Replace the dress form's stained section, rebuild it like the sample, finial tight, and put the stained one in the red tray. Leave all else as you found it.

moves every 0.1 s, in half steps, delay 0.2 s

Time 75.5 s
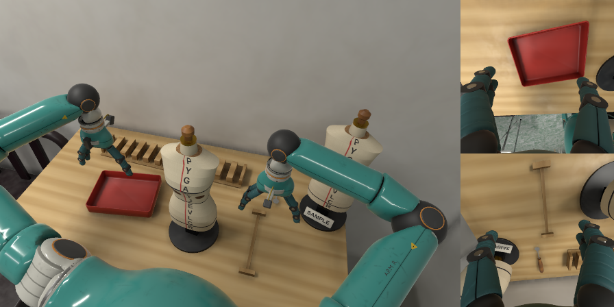C544 R533669371500600499405500531126t500425646i512574647m488574647e596622332 L415669407500600499595500470126t500575645i512426647m488426647e360626359

hold
R500492500e497504503 L500492500
R500472500502500499500e496504501 L499474498502500499500e500492500
R499454498504500499500e491490499 L499454498504500499500e500482500
R499444498e490480495 L499444498e503476503
R500450500502500499500e487478494 L500448500e506478504
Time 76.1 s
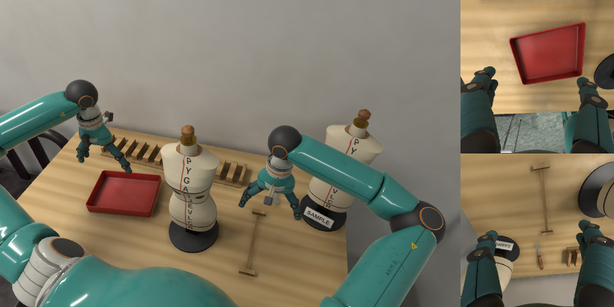C544 R533664371500600500405500530126t500425646i512574647m488574647e596622333 L415664407501600501595500470126t500575645i512426647m488426647e360625359

R500458500e488478490 L500458500500500500500e507480502
R500464500e484478487 L500466500e506478500
R500480500496500501500e485484482 L501478502498500501500e508480499
R501502504e487502488 L501500504496500501500e509492501
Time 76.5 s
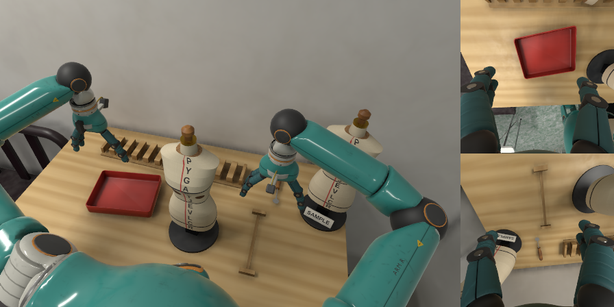C544 R533653371501600502405500530126t500425646i512574647m488574647e593617331 L415653406501600501595499470126t500575645i512426647m488426647e361620359

R501512504496500501500e492514496 L501512504
L501510502
hold
hold
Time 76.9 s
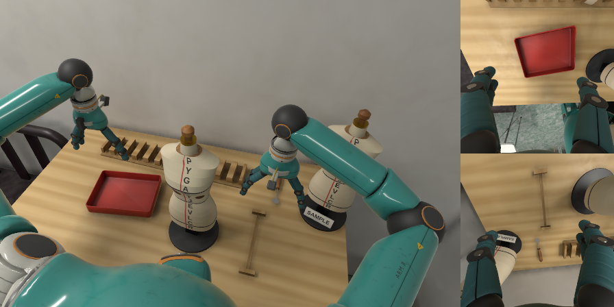C544 R533653371499600498405500530126t500425646i512574647m488574647e590617328 L415653407500600499595499470126t500575645i512426647m488426647e363617359

L499496498500500500500
hold
hold
hold
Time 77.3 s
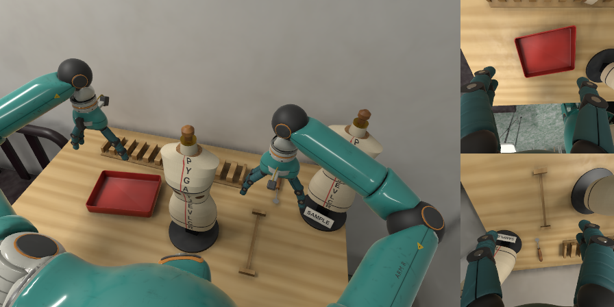C544 R533653371500600499405500530126t500425646i512574647m488574647e590617329 L415653407500600499595499470126t500575645i512426647m488426647e363617359

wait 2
R495486498499508503500t500502500i500498500m500498500e501480497
R488466496496518508500t500511500i500489500m500489500e502458495
R478442493493534515500t500512500i500488500m500488500e500434489
R469422492488546519500t500510499i500489499m500489499e495420487
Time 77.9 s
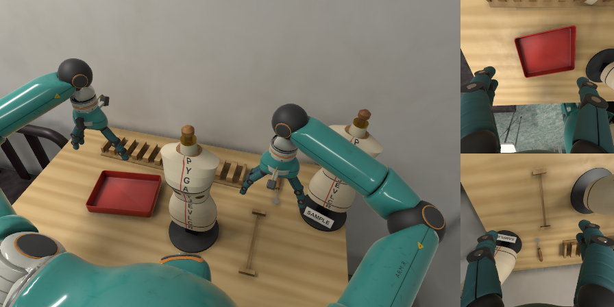C544 R533652371499600499406499533126t500426646i512573647m488573647e591615328 L415653407500600499595499470126t500575645i512426647m488426647e363617359

R464408494486556520500t500507499i500490499m500490499e486426492
R458408496485562516500t500506500i500489500m500489500e479446501
R453406500483568513500t500506500i500488500m500488500e469448509
R450406504480574510500t500506500i500487500m500487500e461444510
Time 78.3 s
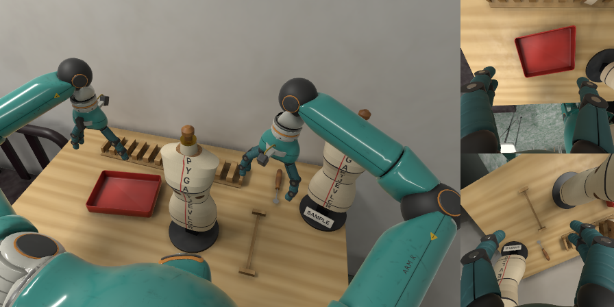C544 R526636370485599494422492562103t500439645i512558647m488558647e589600326 L415652407500600499595499470126t500575645i512426647m488426647e363617359

R447412507478578504500t500507500i500488500m500488500e453442511
R443414508478582499500t500508500i500488500m500488500e442436511
R443428513479584495500t500509500i500488500m500488500e439440508
R444434515480584492500t500509500i500488500m500488500e434440505
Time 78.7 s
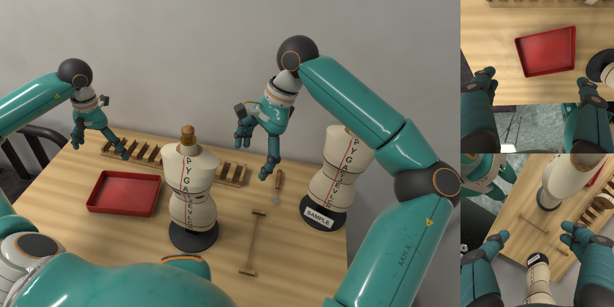C544 R515615371475596491467500594081t500446646i512544646m488544646e581588329 L415652407500600499595500470126t500575645i512426647m488426647e363617359

R446448516479584491500t500509500i500495500m500495500e429444505
R446456516481584488500t500509500i500495500m500495500
R445462514484584485500t500512500
R447474513486586484500t500502500
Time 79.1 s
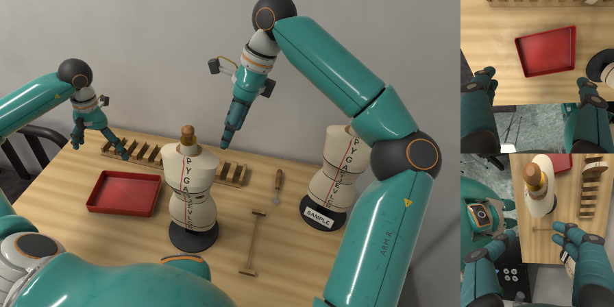C544 R503601374475596492530516594058t500457646i512531647m488531647e566575330 L415653407500600499595500470126t500575645i512426647m488426647e363617360

R448482509489586483500t500512498i500489498m500489498
R449488506492586479500t500505500i500499500m500499500
R452494503496584478500t500511498i500494499m500494499
R456498497501578478500t500500501i500505501m500505501e430472483
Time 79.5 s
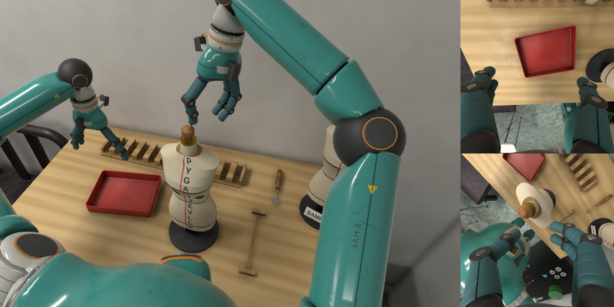C544 R491594377483598495582517554045t500466645i512527646m488527646e549566330 L415653407500600499595500470126t500575645i512426647m488426647e363617359

R467502497502560482500e443480485
R480502497502538489500
R491502499502518493500
R497500499501506497500
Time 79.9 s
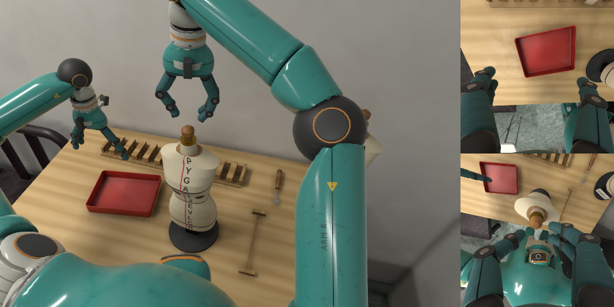C544 R482594377498600499600502501038t500472645i512527646m488527646e534561327 L415652407500600499595499470126t500575645i512426647m488426647e363617359

hold
hold
hold
hold
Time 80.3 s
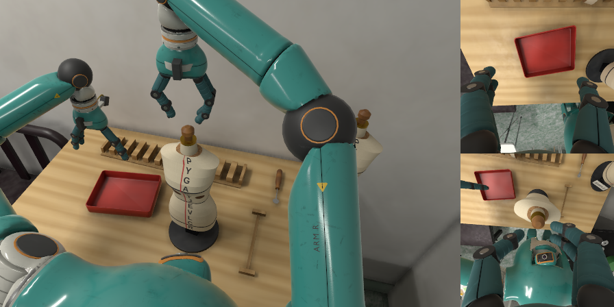C544 R481594376501600500600499492041t500470646i512529647m488529647e531561327 L415653407500600499595499470126t500575645i512426647m488426647e363617359

hold
R503508501
R503516503
R503528503
R503536503498498501500
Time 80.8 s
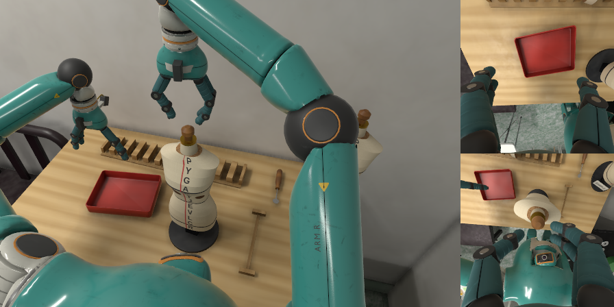C544 R481595377500600500600500493041t500470646i512529647m488529647e532561327 L415652407500600499595499470126t500575645i512426647m488426647e363617359

R503536503
R501532502
R500522500
R500514500
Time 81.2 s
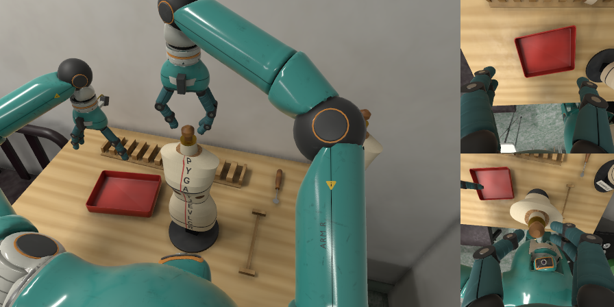C544 R482603377500600499600500494041t500470646i512529647m488529647e536563329 L415653407500600499595499470126t500575645i512426647m488426647e363617359

hold
R500502500
hold
hold
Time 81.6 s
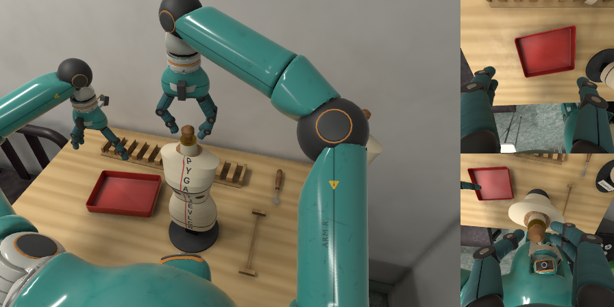C544 R482605377500600499600500494041t500470646i512529647m488529647e537564330 L415652407500600499595499470126t500575645i512426647m488426647e363617359

Rt500506500i500495500m500495500
hold
Rt500506500i500495500m500495500
Rt500506500i500495500m500495500
Rt500506500i500495500m500495500
Rt500506500i500495500m500495500
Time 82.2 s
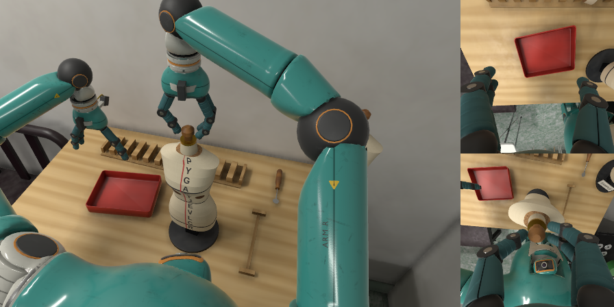C544 R482605377500600499600500494030t500476646i512524647m488524647e537564330 L415652407500600499595499470126t500575645i512426647m488426647e363617359

Rt500506500i500495500m500495500
Rt500501500i500495500m500499500
Rt500506498i500496499m500496499
Rt500516493i500489496m500488496
Rt500526487i500483492m500481492
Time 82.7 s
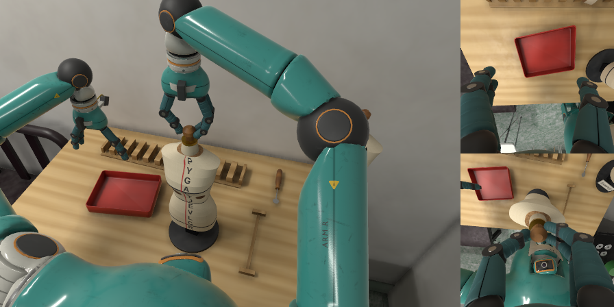C544 R482605377500600499600500494022t500481646i512519647m488520647e537564330 L415652407500600499595499470126t500575645i512426647m488426647e363617359

Rt500521491i500486494m500484494
Ri500486495m500484494
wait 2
R500500500500492500500
R500500500500482500500
R499500498500474500500
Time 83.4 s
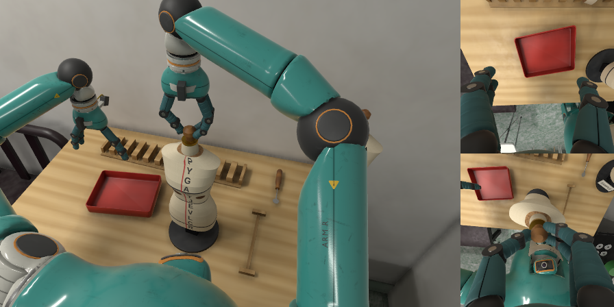C544 R482605377500600499600500494018t500483645i512517646m488519647e537564330 L415652407500600499595499470126t500575645i512426647m488426647e363617359

R499500498501470502500e502498499
R500500500501466502500
R500500500500462500500
R500500500500462500500
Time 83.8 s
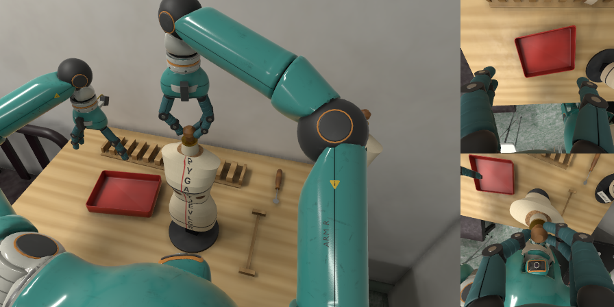C544 R482605377500600499599500511018t500483645i512517646m488519647e538564330 L415652407500600499595499470126t500575645i512426647m488426647e363617359

R500500500500464500500
R502500499500478500500
hold
R500500500
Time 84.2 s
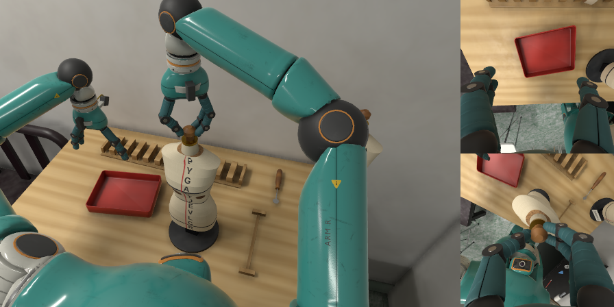C544 R482605377500600499592500539018t500483645i512517646m488519647e538566331 L415653407500600499595499470126t500575645i512426647m488426647e363617359

R500500500500500500500
R500500500500492500500
R499500498500454500500 L504498499499496496500
R499500496500414500500 L507498495495492493500e496492495
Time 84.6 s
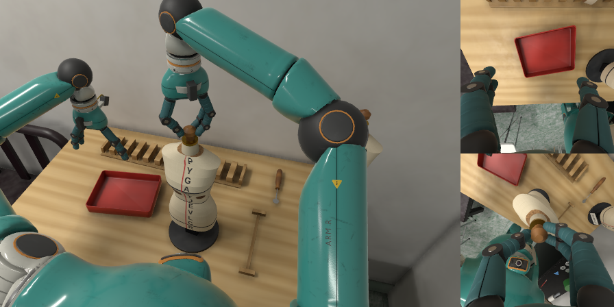C544 R482605377500600499591500542018t500483645i512517646m488519647e538566331 L415652407500600499595499470126t500575645i512426647m488426647e363617359

R501498497500398500500 L511496494493484486500e492484490
R501498497500394500500e507512508 L516494492490476478500e488490485
R501500497501394502500 L520494486483468472500e488494485
R503498497500394500500 L525492482479464467500
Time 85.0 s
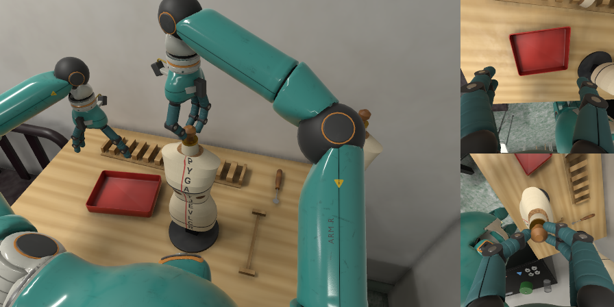C544 R482605376500600499548501588018t500483645i512517646m488519647e539569333 L417652406509600496597491479126t500575645i512426647m488426647e362615358

R504498499500394500500e503502501 L530494483473460463500
R502500499500394500500e501496497 L530494483469460462500
R504500499500392500500e505496496 L529492481466460466500
R504500500500392500500 L531494480464462466500e484514480
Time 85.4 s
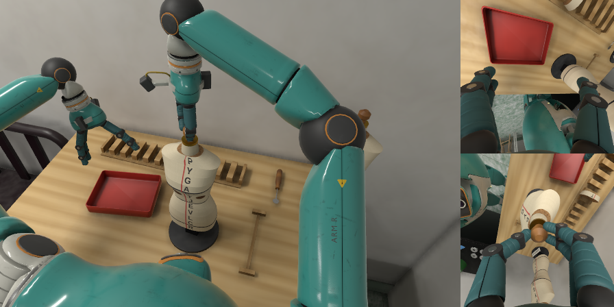C544 R482605376500600500470500595018t500483645i512517646m488519647e540571335 L424650402536592485593465511126t500575645i512426647m488426647e359615354

R504498499500394500500e500498500 L531492480462466465500
R503500501500394500500e502500499 L531496480458468467500
R503500501502394499500e500492496 L531496480455470470500
R503498501500394500500 L531494480453472471500
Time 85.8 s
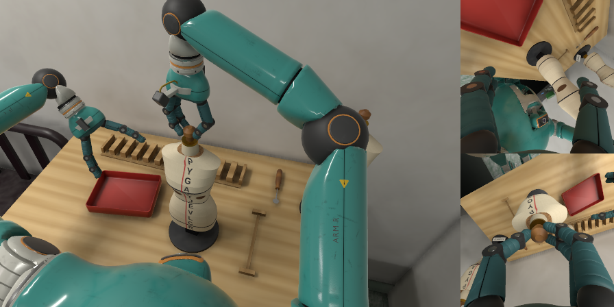C544 R483605376500600500410500544018t500483645i512517646m488519647e541570334 L431648397564573476574452547126t500575645i512426647m488426647e355617350

R503498501499392498500e498502501 L532494482450476469500
R501500504500392500500e497498499 L532496482448480470500
R500500504502394499500e496500501 L531496480447482473500
R499498503502394499500e494500502 L533494479447486473500
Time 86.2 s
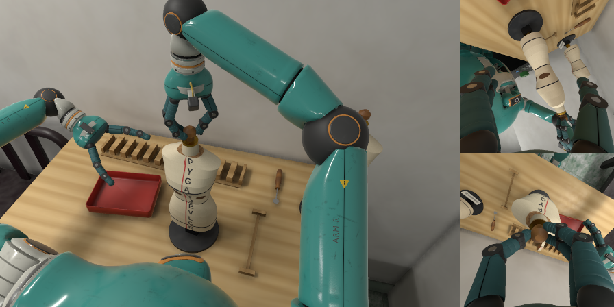C544 R483605376500600500406500465018t500483645i512517646m488519647e541571335 L439647393583546469550461577126t500575645i512426647m488426647e353621347

R501500502500392500500e498506505 L537498478450490474500
R499500503500392500500e496498500 L537494480456492478500
R499498503502394499500e494500502 L542496480463494482500
R499498503502394499500e496498500 L544498480474498486500
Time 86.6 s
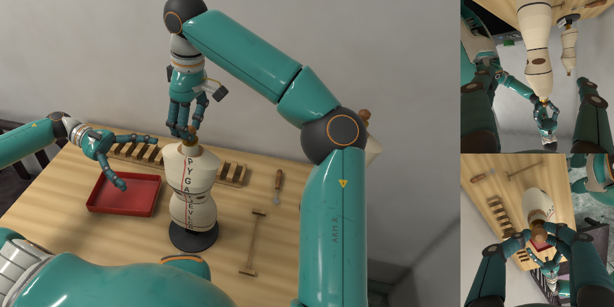C544 R483605377499600499461499408018t500483645i512517646m488519647e541571335 L447645388593515466536486592126t500575645i512426647m488426647e353629346

R499500503500392500500e496498500 L538500482485500493500
R498498501500398500500 L531498486492500496500
R498498501502424499500 L521500492
R498500501502452499500 L509502497
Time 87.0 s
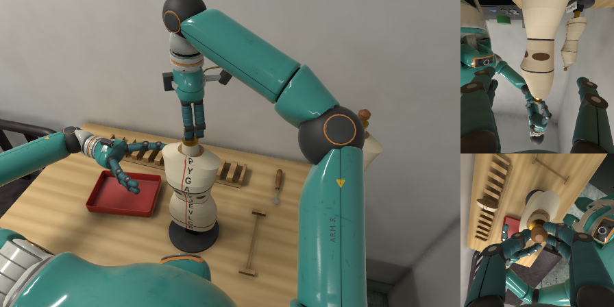C544 R483605377500600499539500408018t500483645i512517646m488519647e540571335 L456644384594501466534500594126t500575645i512426647m488426647e354636346

R497500499500466500500e496500501 L504500499
R499498498500468500500 L504500499
R500498500500468500500 L504500499
R498500501500470500500e496530518 L504500499
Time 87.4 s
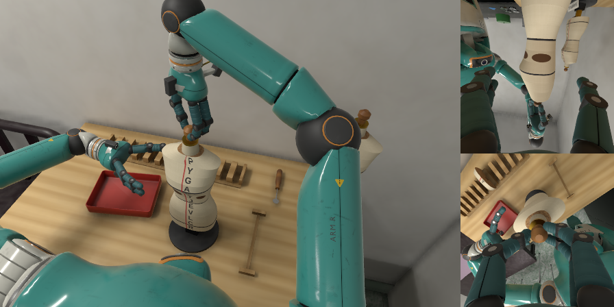C544 R482605377500600500570500428018t500483645i512517646m488519647e540573336 L458644384594500466534500594126t500575645i512426647m488426647e354637347

R500500500502478499500e494550530 L504500499
hold
hold
hold
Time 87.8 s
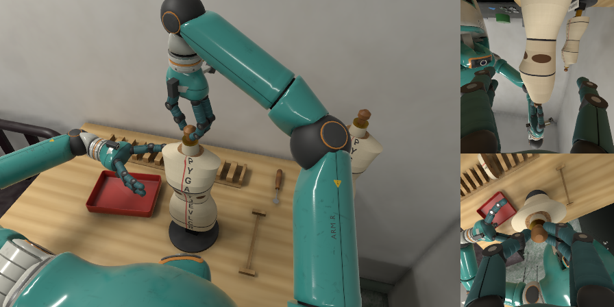C544 R482605377500600500582500443018t500483645i512517646m488519647e539578340 L459644383594501466534500594126t500575645i512426647m488426647e355638347

R500500500500502500500t500516494i500489496m500487496
R500500500498512501500t500506498i500496499m500495499e502488493
R500500500498550501500t500499500i500501500m500501500e506468481
R501500497500592500500t500498500i500502500m500502500e509464478
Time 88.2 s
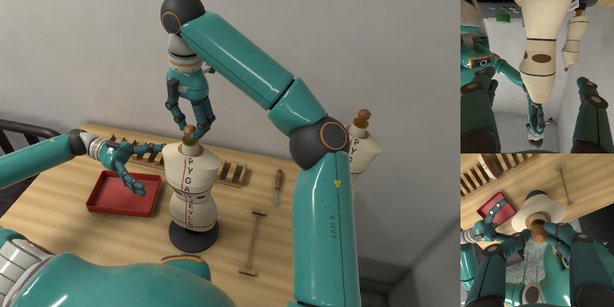C544 R482605377500600500581500442018t500483646i512517646m488519647e539579340 L459644383594501466534500594126t500575645i512426647m488426647e355638347

R503500497500610500500t500497500i500503500m500503500e504462477
R501500497500612500500t500497500i500504500m500504500e503462473
R499500498500612500500
R499500498500614500500m500501500
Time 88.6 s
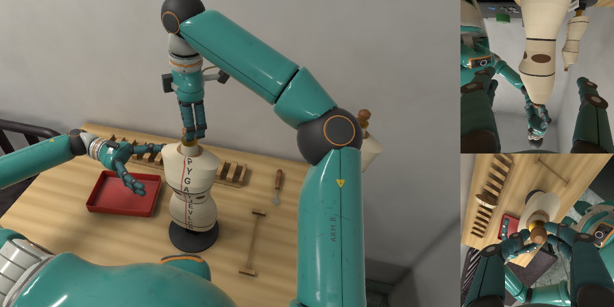C544 R483605377500600500527500404025t500480646i512520647m488522647e540572336 L459644383594501466534500594126t500575645i512426647m488426647e355638347

R500500500501614502500t500498500m500499500e501482487
R500500500501612502500
R501500497498612501500e496478484
R501500497498612501500
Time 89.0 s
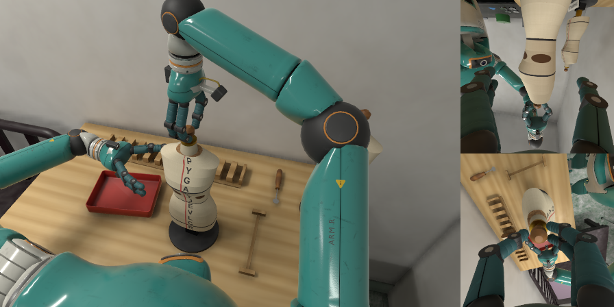C544 R483605377500600500444500417029t500477646i512523647m488524647e540567332 L459644383594501466534500594126t500575645i512426647m488426647e355638347

R499498498500612500500
R502502499498614501500
R499500498500614500500e494482483
R499500498500612500500
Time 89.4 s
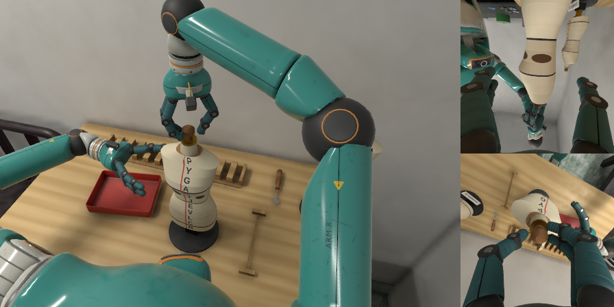C544 R483605376500600500401500487030t500476646i512523647m488523647e539563329 L459644383594500466534500594126t500575645i512426647m488426647e355638347

R499500498500612500500e490480480
R499498498500614500500
R497500499498614501500
R498500501498612501500e495494491
